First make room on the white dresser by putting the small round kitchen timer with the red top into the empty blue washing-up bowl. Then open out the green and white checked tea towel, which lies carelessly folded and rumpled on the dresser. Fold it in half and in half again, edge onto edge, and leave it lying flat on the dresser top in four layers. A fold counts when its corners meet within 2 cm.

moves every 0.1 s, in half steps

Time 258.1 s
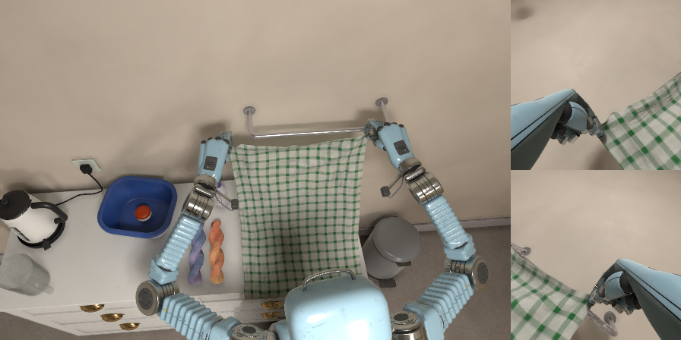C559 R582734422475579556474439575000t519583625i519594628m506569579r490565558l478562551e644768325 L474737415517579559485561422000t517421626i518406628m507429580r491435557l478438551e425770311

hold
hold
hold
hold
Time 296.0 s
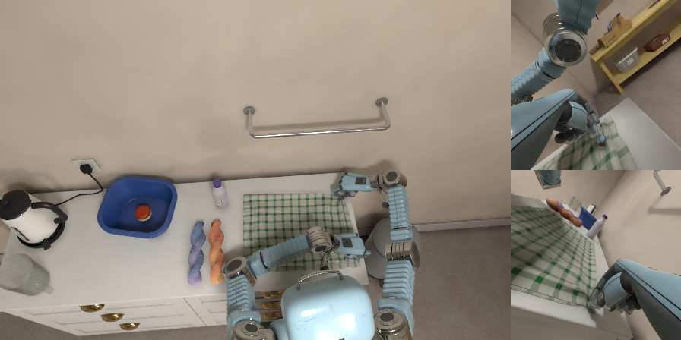C559 R581848428495600502403494524000t518575626i519590627m507569567r490564558l478562551e614804349 L585847362498600500401498489010t517435627i516388627m507430581r491437571l479440563e480820339

L504508499499500506500
hold
hold
hold
L500502500
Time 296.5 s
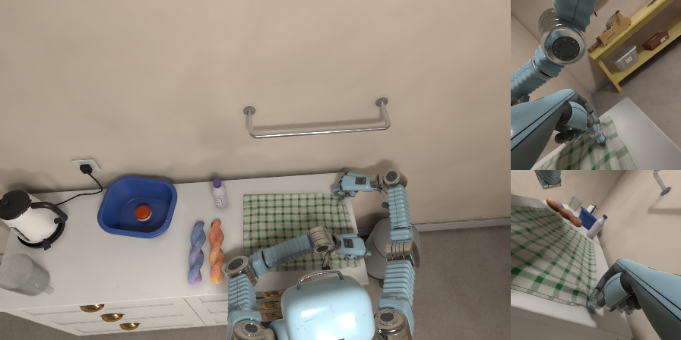C559 R581848428495600502403494524000t518575626i519590627m507569567r490564558l478562551e614804349 L585848362496600499401496489010t517435627i516388627m507430581r491437571l479440563e481820339

L500506500
L500510500
L500510502
L500510502i500502500
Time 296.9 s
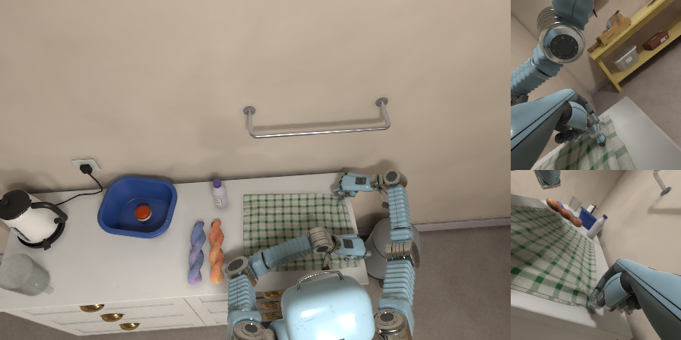C559 R581848428495600502403494524000t518575626i519590627m507569567r490564558l478562551e614804349 L585849362496600499401496489010t517435627i517388627m507430581r491437571l479440563e481820339

L498510502t499496500i500504500m500502497r499500498l501499498
L496508501t500492499i501509499m500501496r500500496l501500496
L494508501t500487498i502514498
L494508501t500484497i502517497m501501496r500500496l501500496
